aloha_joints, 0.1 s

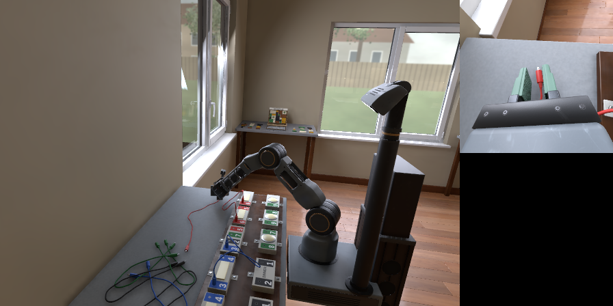R joints 22 43 95 -97 44 -50, 562 -347 28, 24 -85 -47, -96 -28 0, 23. Torso joints 403. Base. Camera 258 1029 677, 17 -94 -29, -98 -19 4
[0.390, 0.746, 1.652, -1.690, 0.768, -0.869, 0.25, 0.403, 0.000, 0.000, 0.000]

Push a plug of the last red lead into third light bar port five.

[0.405, 0.769, 1.653, -1.742, 0.745, -0.832, 0.22, 0.403, 0.000, 0.000, 0.000]
